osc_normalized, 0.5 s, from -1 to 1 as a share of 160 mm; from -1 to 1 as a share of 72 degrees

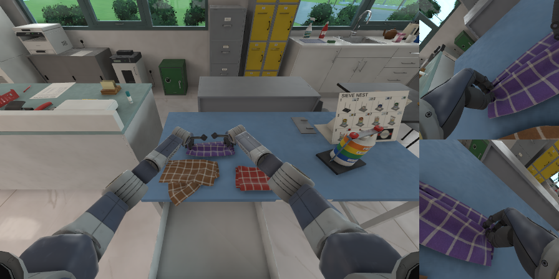R 738 -108 819, 3 1 -100, 100 0 3, 0, tips 16 51 120, 30 55 125, 2 57 126, -13 49 121, -27 51 109. L 726 111 821, 4 0 -100, -100 0 -4, 0, tips 17 -46 121, 25 -58 126, 5 -55 125, -13 -50 122, -28 -52 109. Base. Head 0 44. Camera 115 0 1478, 72 0 -70, 0 -100 0

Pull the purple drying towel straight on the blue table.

[-0.007, -0.005, -0.011, 0.000, 0.000, 0.000, 0.99, -0.028, -0.232, 0.114, 0.015, 0.130, 0.058, -0.002, 0.092, 0.035, 0.003, 0.055, 0.004, -0.004, 0.059, 0.003, -0.001, 0.004, -0.008, 0.002, 0.002, -0.001, 0.97, -0.032, 0.234, 0.119, 0.008, -0.135, 0.056, -0.007, -0.084, 0.028, 0.000, -0.055, 0.000, 0.001, -0.052, 0.000, 0.000, 0.000, 0.000, 0.000, 0.000]
